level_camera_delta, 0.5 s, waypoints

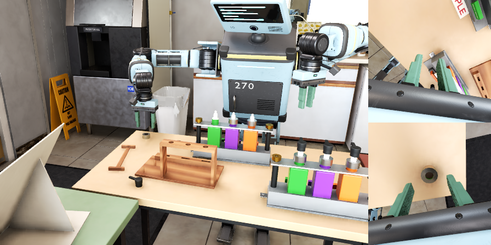R -175 513 1384, 0 100 0, -97 0 25, 61. L 425 325 1086, 0 100 0, -89 0 -46, 27. Base. Camera 576, 0 34 94, 100 0 0

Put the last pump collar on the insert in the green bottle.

R500549499500500500500 L500500500 B500500500
